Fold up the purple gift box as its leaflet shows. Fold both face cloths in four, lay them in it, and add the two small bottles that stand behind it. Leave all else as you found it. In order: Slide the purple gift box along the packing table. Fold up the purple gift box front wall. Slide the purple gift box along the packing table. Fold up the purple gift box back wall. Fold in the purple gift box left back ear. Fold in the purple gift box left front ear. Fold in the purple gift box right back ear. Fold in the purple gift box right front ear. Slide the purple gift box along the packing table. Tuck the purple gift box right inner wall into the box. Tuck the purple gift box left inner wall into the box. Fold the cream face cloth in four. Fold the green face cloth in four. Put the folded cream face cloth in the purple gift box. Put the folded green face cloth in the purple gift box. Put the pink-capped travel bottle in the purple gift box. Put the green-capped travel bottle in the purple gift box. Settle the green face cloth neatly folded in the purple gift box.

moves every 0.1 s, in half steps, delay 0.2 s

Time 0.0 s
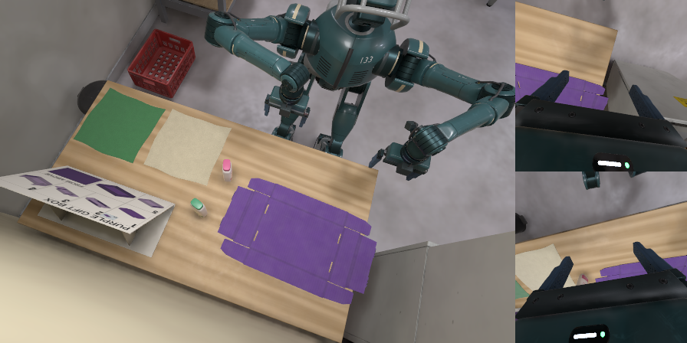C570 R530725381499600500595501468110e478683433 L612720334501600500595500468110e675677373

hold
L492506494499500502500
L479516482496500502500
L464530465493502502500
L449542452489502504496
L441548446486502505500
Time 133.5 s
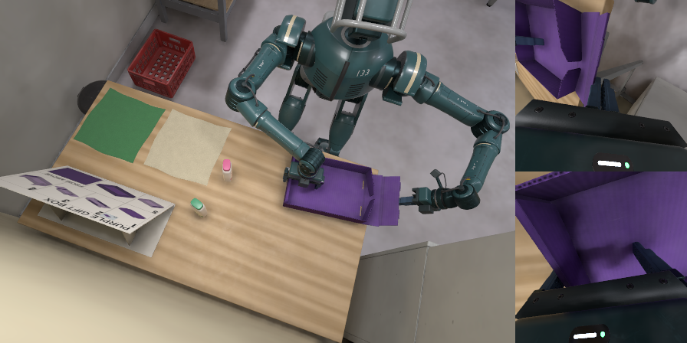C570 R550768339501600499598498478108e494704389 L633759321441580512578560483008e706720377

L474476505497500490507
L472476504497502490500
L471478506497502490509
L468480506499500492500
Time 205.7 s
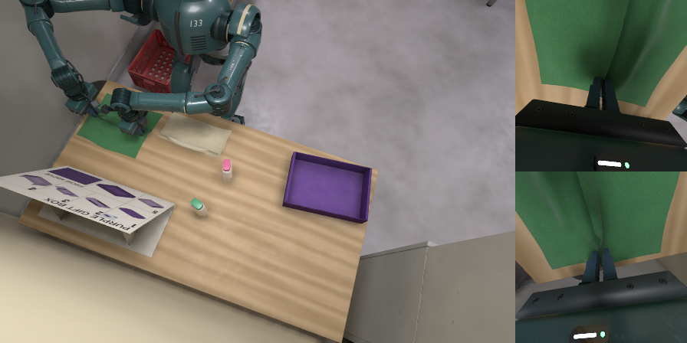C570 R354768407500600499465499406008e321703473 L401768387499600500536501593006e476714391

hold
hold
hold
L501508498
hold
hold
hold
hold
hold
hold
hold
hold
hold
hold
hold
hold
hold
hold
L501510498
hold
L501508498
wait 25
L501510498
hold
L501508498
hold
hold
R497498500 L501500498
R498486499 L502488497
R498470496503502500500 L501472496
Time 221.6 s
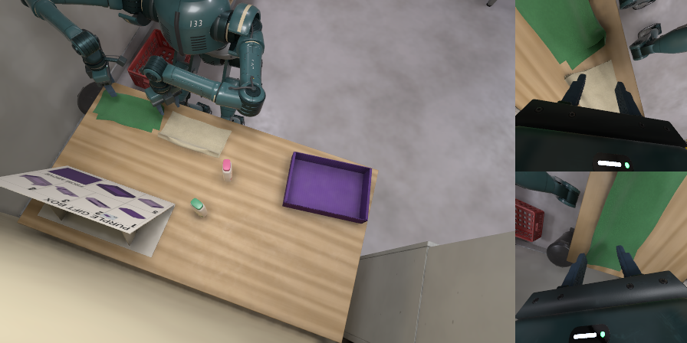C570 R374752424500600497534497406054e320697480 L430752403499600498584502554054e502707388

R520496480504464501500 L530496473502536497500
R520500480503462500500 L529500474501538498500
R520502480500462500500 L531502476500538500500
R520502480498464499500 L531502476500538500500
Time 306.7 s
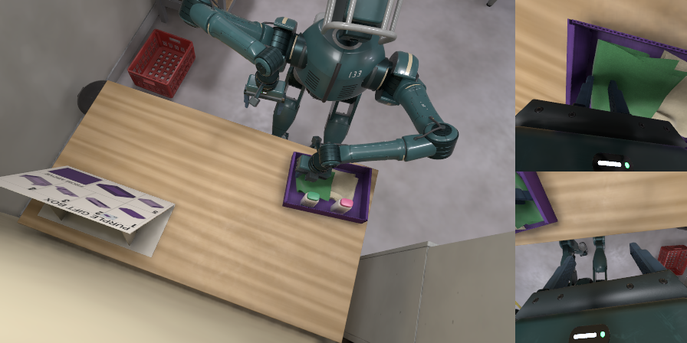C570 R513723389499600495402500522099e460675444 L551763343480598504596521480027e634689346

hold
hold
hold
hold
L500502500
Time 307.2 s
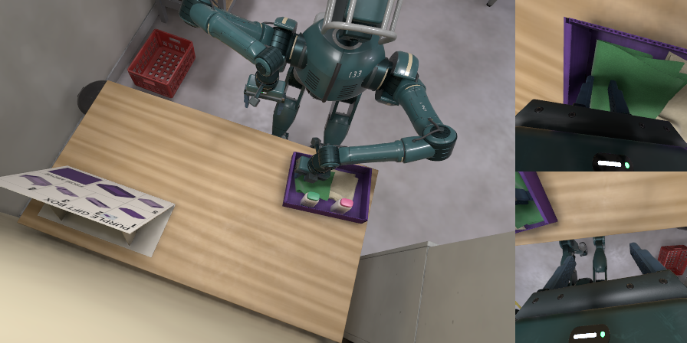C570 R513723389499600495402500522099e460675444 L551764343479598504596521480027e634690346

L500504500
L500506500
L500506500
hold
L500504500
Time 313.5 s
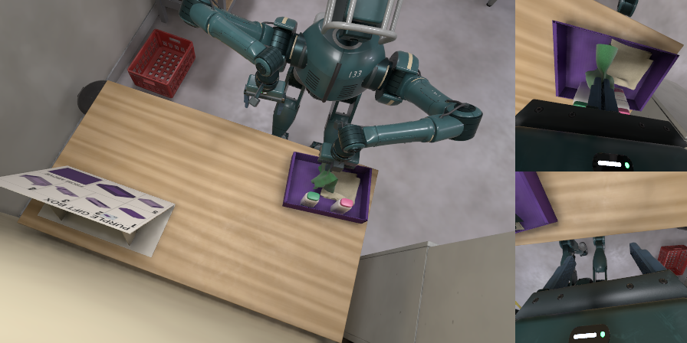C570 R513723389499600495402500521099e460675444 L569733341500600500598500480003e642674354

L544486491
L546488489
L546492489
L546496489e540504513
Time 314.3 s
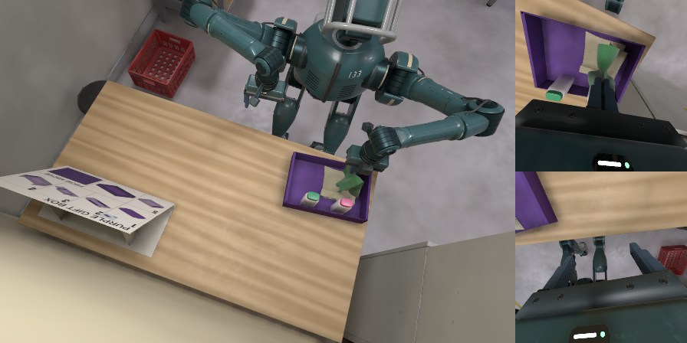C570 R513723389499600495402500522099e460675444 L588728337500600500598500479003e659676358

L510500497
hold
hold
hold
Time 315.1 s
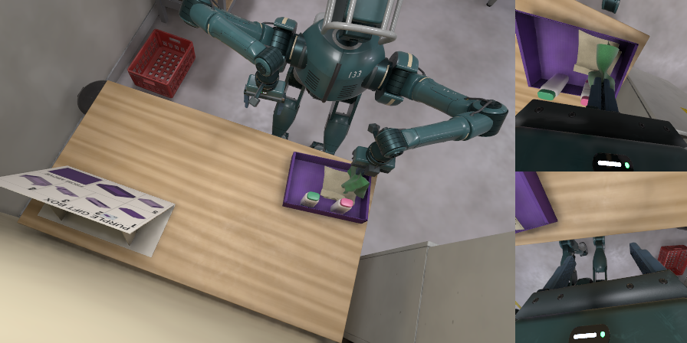C570 R513723389499600495402500522099e460675444 L592728336501600500598500480003e663677359

hold
hold
hold
L495488504500494500500
L490472507499484502500
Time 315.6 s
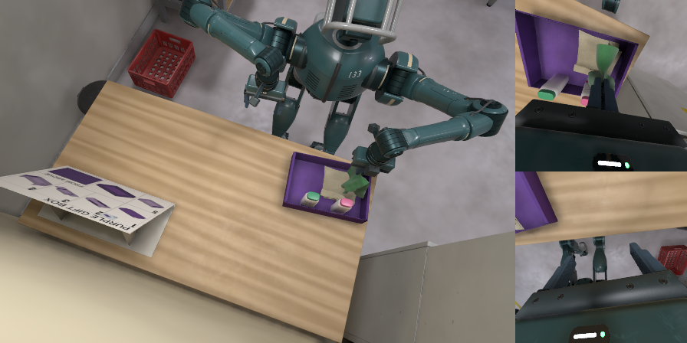C570 R513723389499600495402500521099e460675444 L592728336501600500598500480003e663677359

L484454511499474502500
L482446511500468500500
L483452510500464500500e478466516
L487464508500462500500
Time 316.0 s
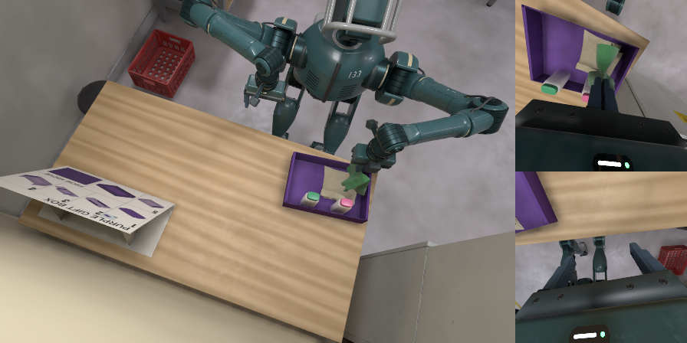C570 R513723389499600495402500522099e460675444 L590723337500600500600500490003e661674360

L492480504499462502500
L496494502500462500500
L499500502500462500500
L498500503500462500500
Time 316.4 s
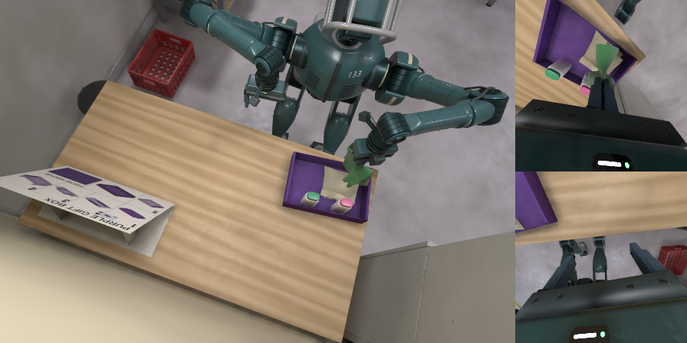C570 R513723389499600495402500521099e460675444 L587715339500600499599500517003e658669362

L498500503500464500500e497488510
L497500500502464501500
L497498500500462503500
L497498500500462500500
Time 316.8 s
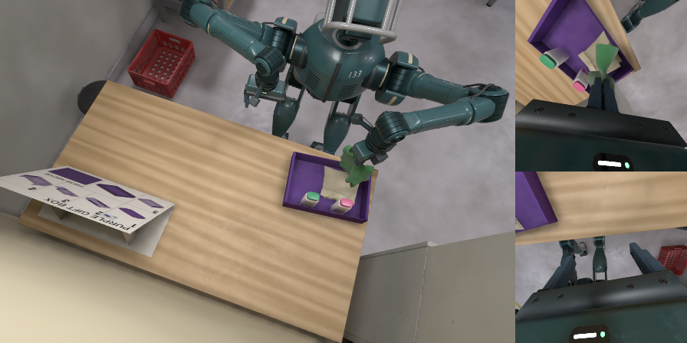C570 R513723389499600495402500522099e460675444 L586715339500600499589500546003e657666364

L498498503500462500500
L499500502500462500500e496486512
L499500502500462500500
L497498500500462500500
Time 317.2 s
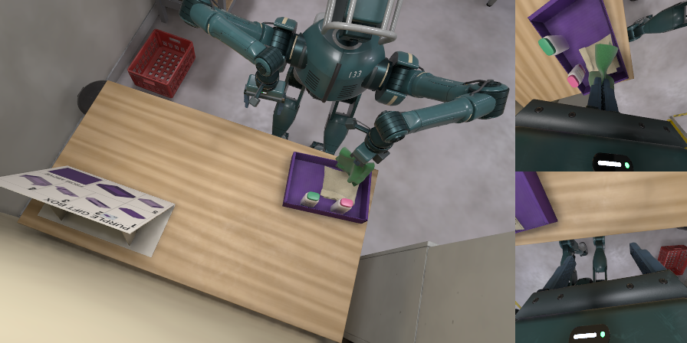C570 R513723389499600495402500522099e460675444 L586715339500600500572500569003e656664366

L497498500500462500500
L499500502500464500500
L498500503500464500500
L496500502500462500500e495486514
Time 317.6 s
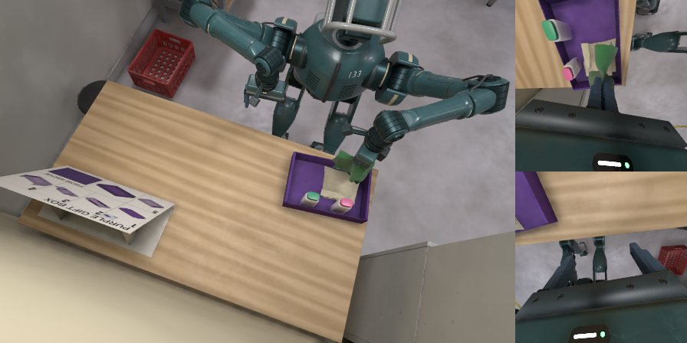C570 R513723389499600495402500522099e460675444 L585714340500600499550500587003e655662368

L497498500499462502500
L500498500499462502500e500496503
L502500501502462501500e505506494
L503502500502462501500
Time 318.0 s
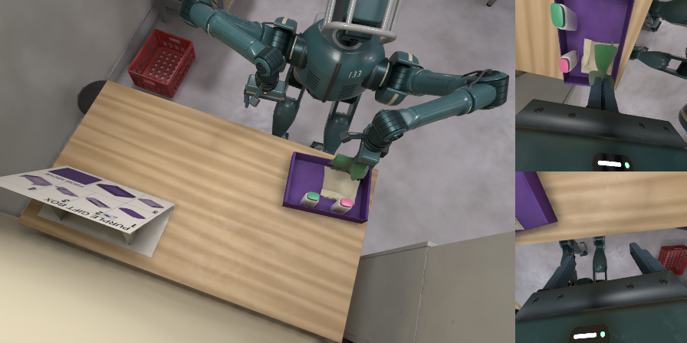C570 R513723389499600495402500522099e460675444 L585714340500600499528501596003e654660370

L504502498500464500500
L504500498500464500500e503502500
L504500498500462500500e505508494
L504500498500462500500
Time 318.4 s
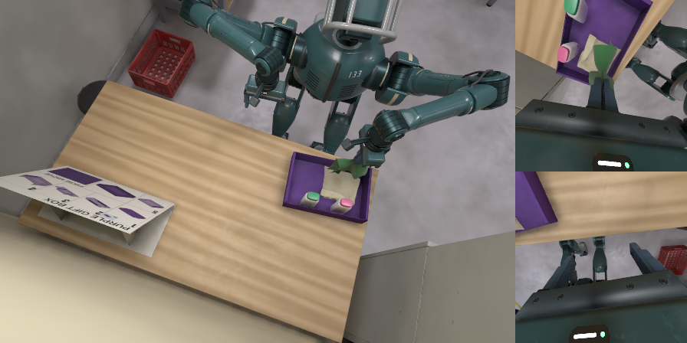C570 R513723389499600495402500521099e460675444 L585714340500600499497501600003e655660369

L504500498500462500500
L501500498500462500500
L502502497500462500500e502500501
L504502498500462500500e505506494
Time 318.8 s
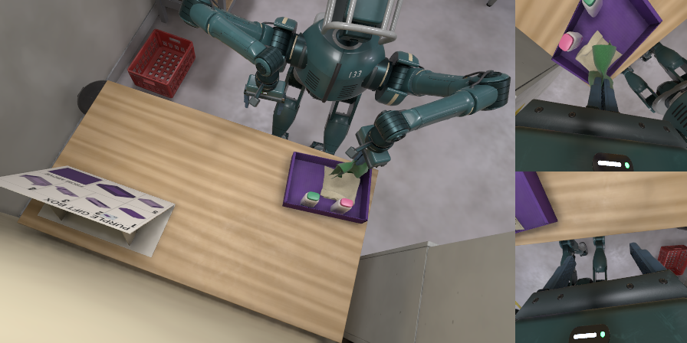C570 R513723389499600495402500521099e460675444 L586714339500600499473501596003e655661369

L504500498502462501500
L504500498502462501500
L503500500500462500500e503502500
L503500500500462500500
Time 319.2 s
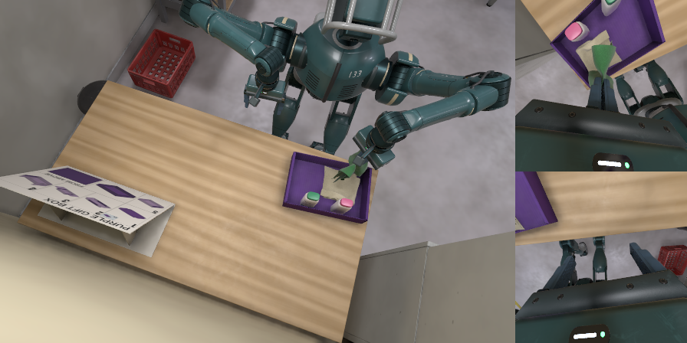C570 R513723389499600495402500521099e460675444 L587715339500600500447500585003e656661369

L504502498500464500500e504504498
L504502498500464500500
L504502498500462500500e504504498
L504506498500462500500e508508493
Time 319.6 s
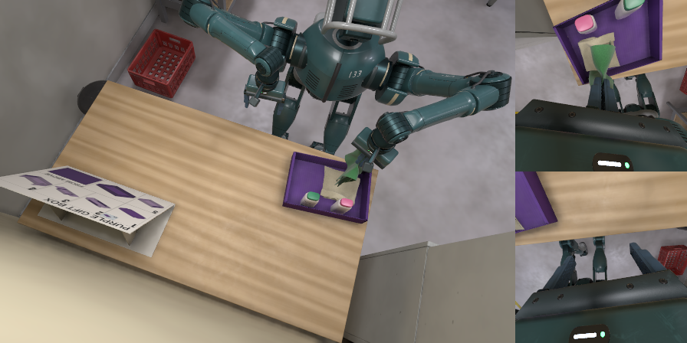C570 R513723389499600495402500521099e460675444 L587715339500600500426500567003e656661369

L506524495500462500500
L509540494500464500500
L509548494500466500500e513518490
L509548494499470502500e514526481
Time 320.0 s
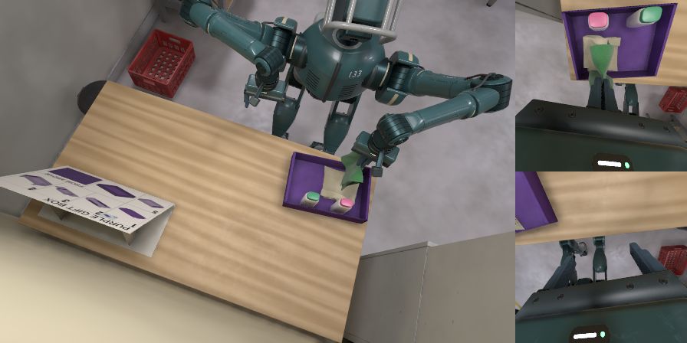C570 R513723389499600495402500521099e460675444 L589718338500600500409501541003e658663368

L506540495500478503500e511522486
L505526496502486501500e505510494
L501514498500492500500e501504498
L501504498
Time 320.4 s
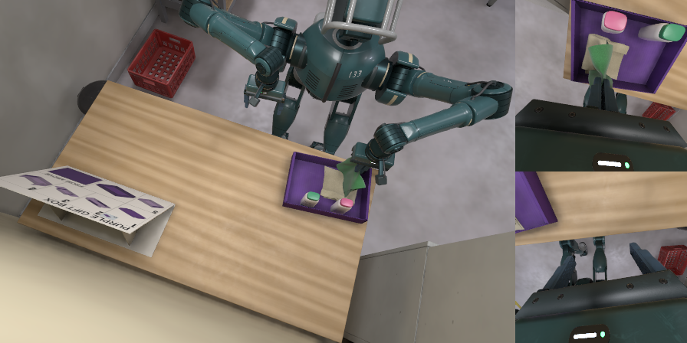C570 R513723389499600495402500522099e460675444 L590727337500600500403500523003e660667365

hold
hold
hold
hold
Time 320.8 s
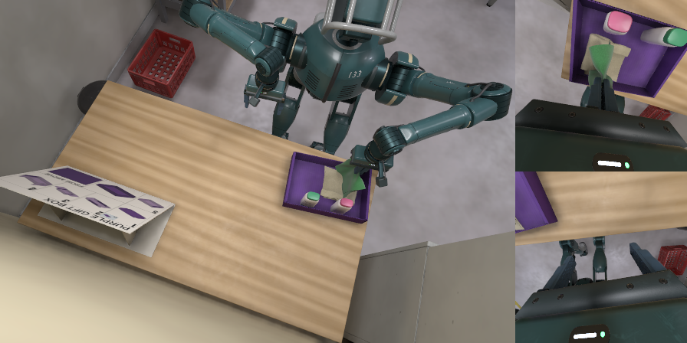C570 R513723389499600495402500521099e460675444 L591729337500600499402500521003e660667365

hold
hold
hold
hold
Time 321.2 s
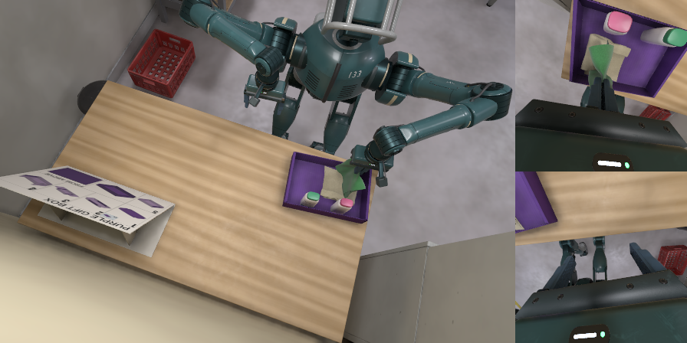C570 R513723389499600495402500522099e460675444 L591728337500600499402500521003e660667365

hold
hold
hold
hold
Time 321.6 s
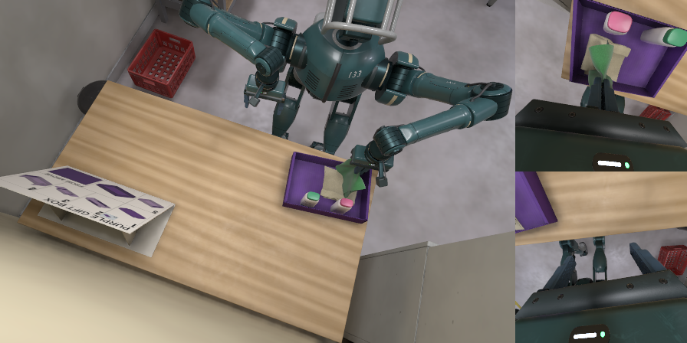C570 R513723389499600495402500521099e460675444 L591728337500600499402500521003e660667365

hold
L486520502500500497500
L472542507501500496500
L464550508500500493500
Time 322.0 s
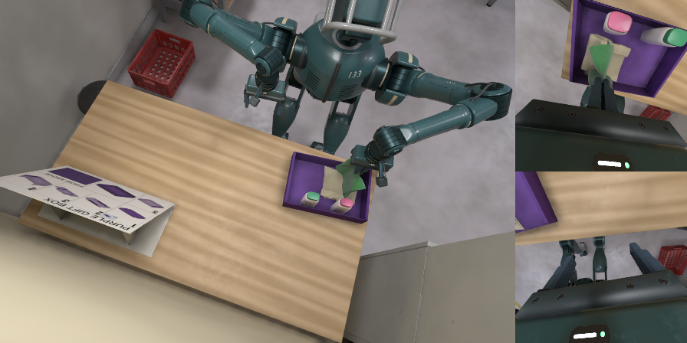C570 R513723389499600495402500521099e460675444 L590729337500600499402500521003e660667365

L464546508499498494500
L461544508499498494500
L460544510498500493500
L458542509499500492500
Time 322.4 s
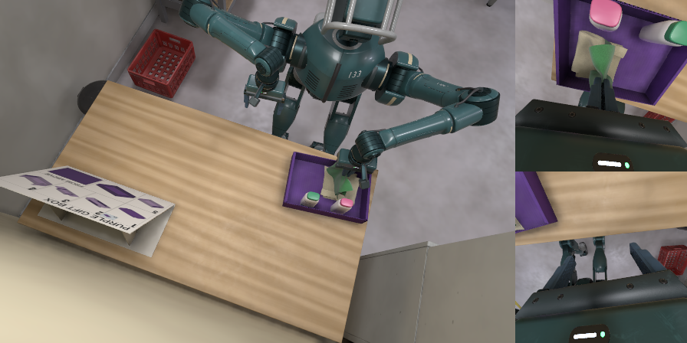C570 R513723389499600495402500522099e460675444 L582740339505600499402505520003e649668360

L457540510499500492500
L457540510498500493500
L456538509498500493500
L456536509498500493500
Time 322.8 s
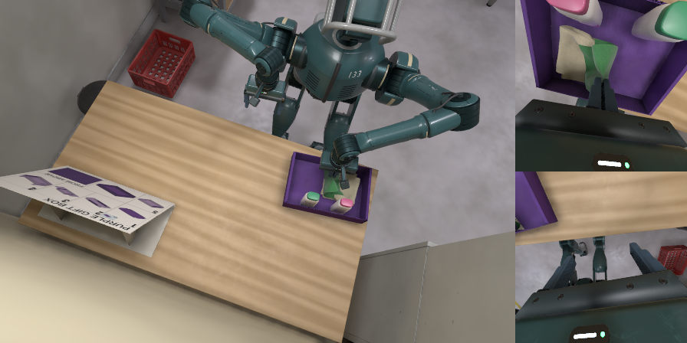C570 R513723389499600495402500522099e460675444 L573749340512599498403512520003e636669357

L454536511499500494500
L454536511500500497500
L452536511e443514500
L450534510e444516501
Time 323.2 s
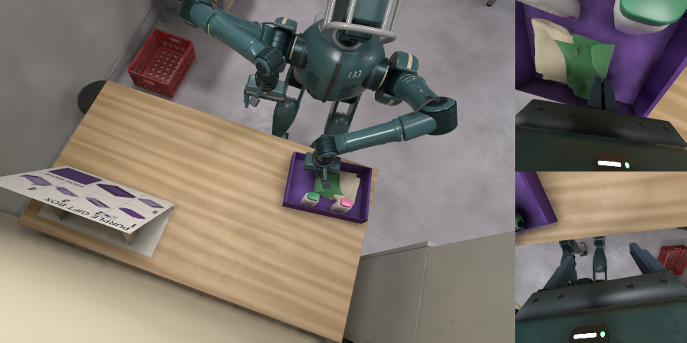C570 R513723389499600495402500521099e460675444 L563757343516599497403516520003e623673356

L453530510
L470518507
hold
L500500500
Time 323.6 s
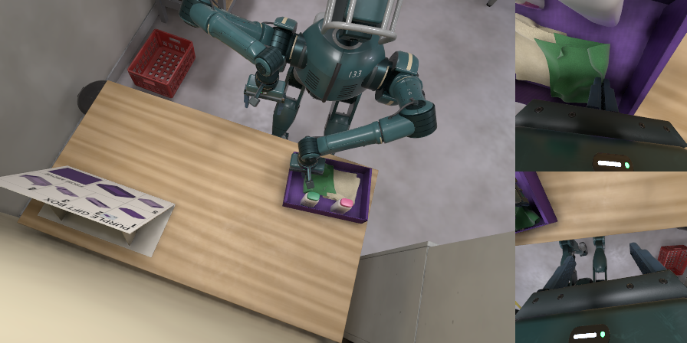C570 R513723389499600495402500522099e460675444 L554763344516599497403516520003e613676356

hold
hold
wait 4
L495500496501500506500
L492502494501500508500
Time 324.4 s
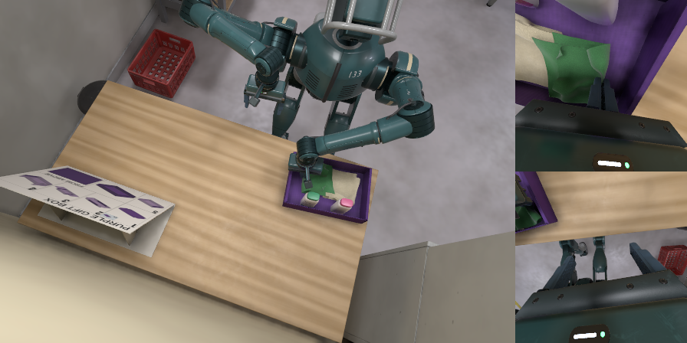C570 R513723389499600495402500522099e460675444 L554763344516599497403516520003e613676356

L490504493501500508500
L492504494501500506510
L495502496501500506509
L500500497501500506519
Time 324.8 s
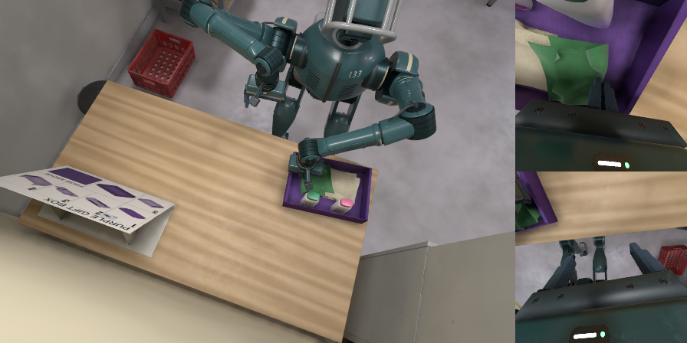C570 R513723389499600495402500521099e460675444 L553763343511599498403511521003e614677355

L503498500
L500494500502500504511
L497486500502500507500
L496478502501500508500
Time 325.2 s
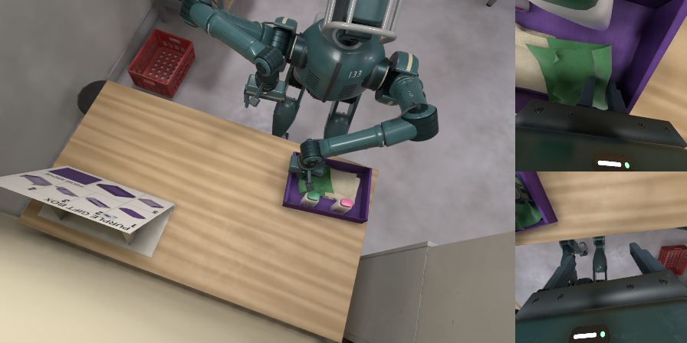C570 R513723389499600495402500521099e460675444 L553763343508600498403508521024e616677354

L496468502501500508500
L496456502501500508500
L500446500501500506500
L500442500
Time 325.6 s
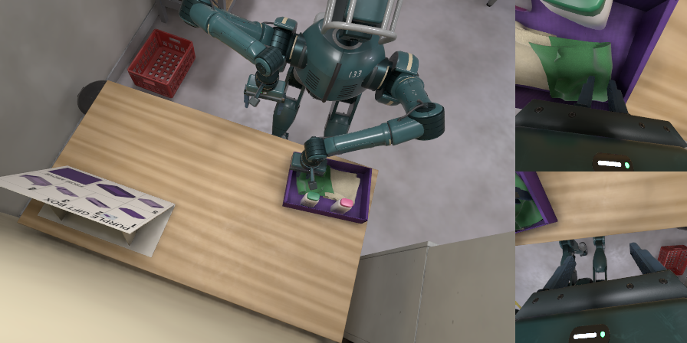C570 R513723389499600495402500521099e460675444 L552758343502600499402502521024e619676354

L500462500
hold
hold
L501500498
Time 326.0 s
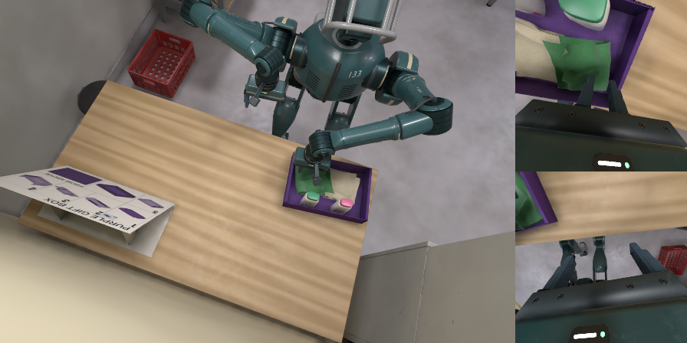C570 R513723389499600495402500522099e460675444 L552748343500600500402500521024e623672356

L501500498500500500497
L505504496499500502500
L509508494496500502493
L516514489493500502500
L521518486492500501494
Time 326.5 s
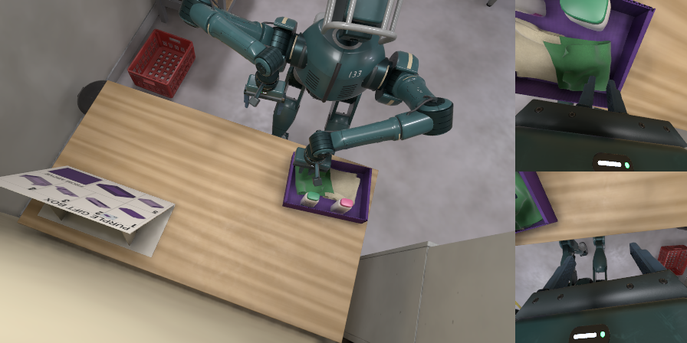C570 R513723389499600495402500522099e460675444 L552749343500600499402500521021e623672356

L524520485490500500500
L524520485489500502500
L524520485490500503500
L524520485490500503496
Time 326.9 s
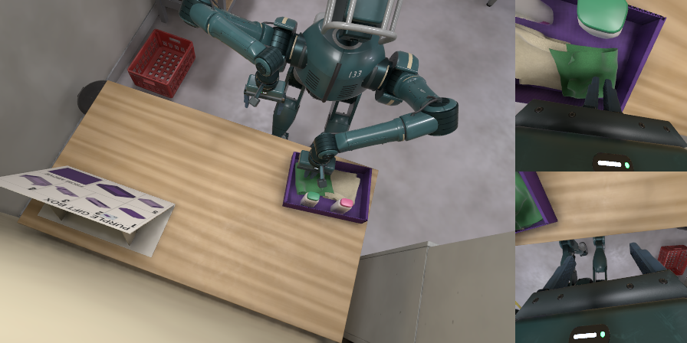C570 R513723389499600495402500521099e460675444 L556752340499600494402500521010e627672356

L520524487
L517526490497498500495
L514528491
L514528491
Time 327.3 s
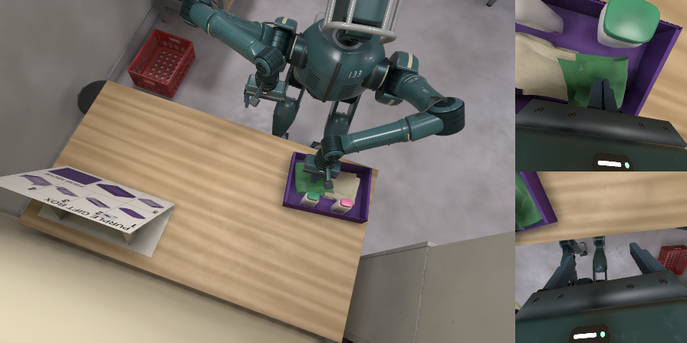C570 R513723389499600495402500521099e460675444 L561757337497599487402500521000e631672355

L519524492e507504498
L524518491e514502498
L528508489e528510493
L530504490e538518489
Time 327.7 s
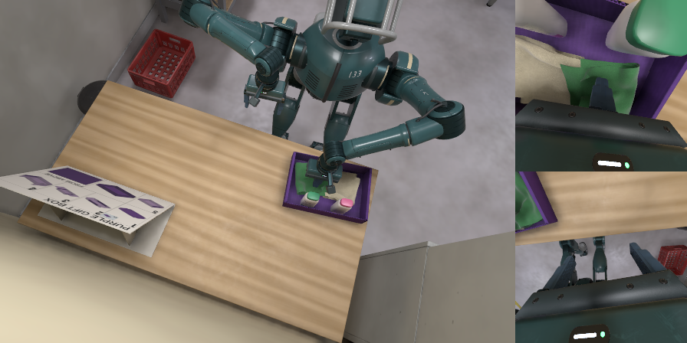C570 R513723389499600495402500522099e460675444 L565762335497599487402500520000e632673354

L529502492e535514494
L524500491e527506498
L518500493
L514500495
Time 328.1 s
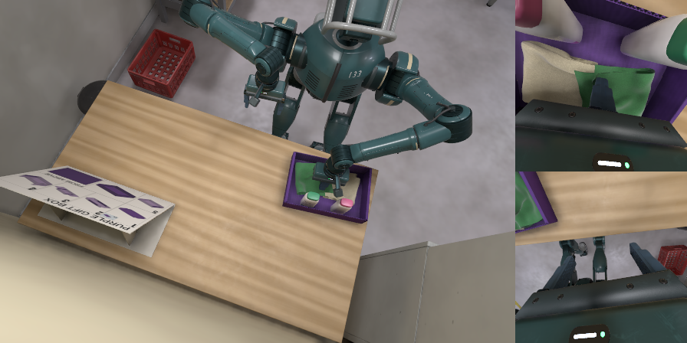C570 R513723389499600495402500522099e460675444 L571764333497599487402499520000e638676353

hold
hold
hold
hold
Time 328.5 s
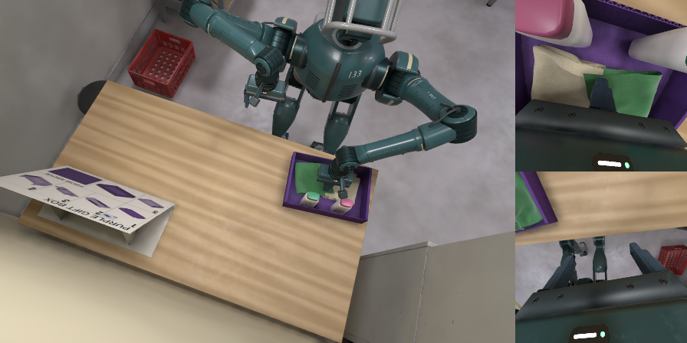C570 R513723389499600495402500521099e460675444 L574764332497599487402500520000e641676353

hold
L500502500
L501504498e506510495
L503506500e509516492
L502506501e509516492
L500504500e505512494
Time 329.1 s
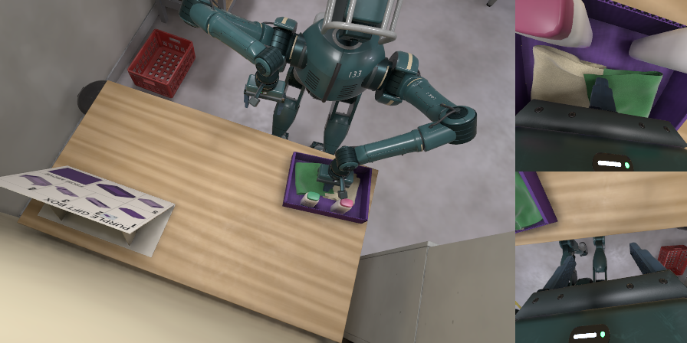C570 R513723389499600495402500522099e460675444 L574764332497599487402500520000e642678352

L500504500
L500506500
L500506500
L500506500
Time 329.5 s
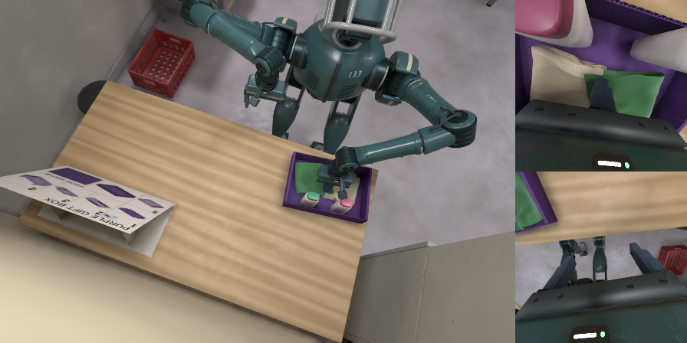C570 R513723389499600495402500522099e460675444 L574765332497599487402500520000e643679351

L500500500
hold
hold
hold
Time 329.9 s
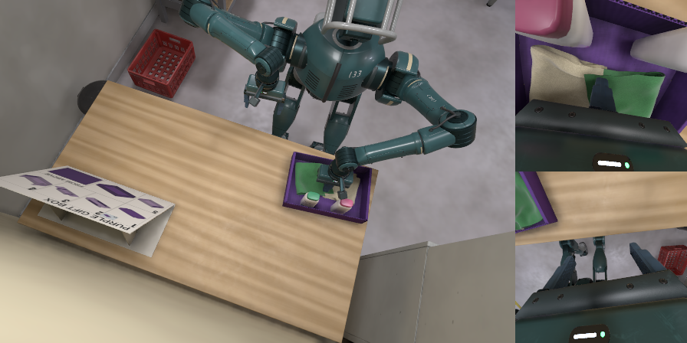C570 R513723389499600495402500521099e460675444 L574765332497599487402500520000e643679351

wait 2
L502484501500500500510
L503462502
L504438505498502499500
L507424508498502499516
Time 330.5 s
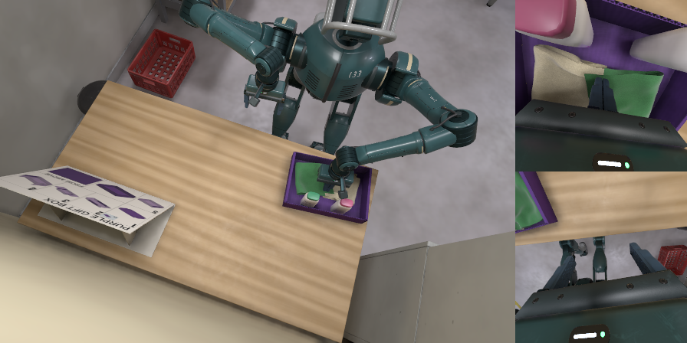C570 R513723389499600495402500521099e460675444 L574763332497599487402500520005e643679351

L514426511501500498500
L523438512503500500523
L529450514506500499500
L530454517507500498520
